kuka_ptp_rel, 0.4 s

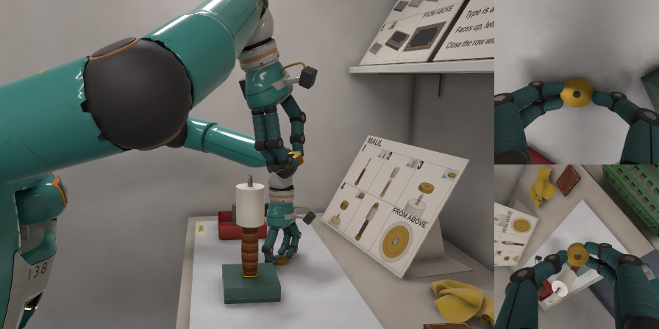R joints 116 51 -57 92 88 -97 -160, 554 -63 1124, 35 12 -93, -61 -72 -32, 21, tips 0 -20 145, 12 18 146, -12 18 146. L joints 93 54 -78 73 90 -78 90, 594 235 816, 0 0 -100, -63 -78 0, 35, tips 0 28 129, 12 -24 131, -12 -25 131. Torso joints 432. Base. Camera 414 -742 1247, 10 97 -20, 99 -10 0

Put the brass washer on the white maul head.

R: PTP_REL {A1 0.13, A2 0.06, A3 0.06, A4 0.05, A5 0.04, A6 -0.09, A7 0.04}
R: GRIP(5.9)
L: PTP_REL {A1 3.04, A2 3.81, A3 1.90, A4 4.67, A5 1.83, A6 -2.45, A7 1.29}
L: GRIP(20.7)
L: SET_thumb({thumb_x 0.0, thumb_y -1.3, thumb_z -0.2})
L: SET_index({index_x 0.0, index_y 1.3, index_z -0.4})
L: SET_middle({middle_x 0.0, middle_y 2.2, middle_z -0.8})
